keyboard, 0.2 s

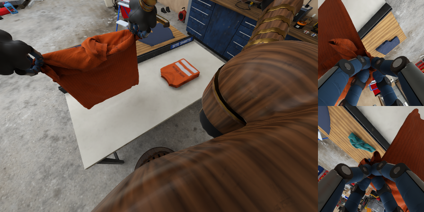R -112 304 643, -35 77 53, -83 1 -56, 4, tips 0 -10 179, 12 0 179, -1 14 179, -15 2 179. L -524 301 366, -35 77 52, -83 0 -56, 7, tips 0 13 180, 12 0 182, 1 -13 181, -14 1 181. Base. Head -34 60. Camera 839, 0 87 49, 100 0 0

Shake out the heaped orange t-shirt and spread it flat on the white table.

R> d1 r34 i2 j2 x4 L> a5 r33 s6 i3 j2 x7
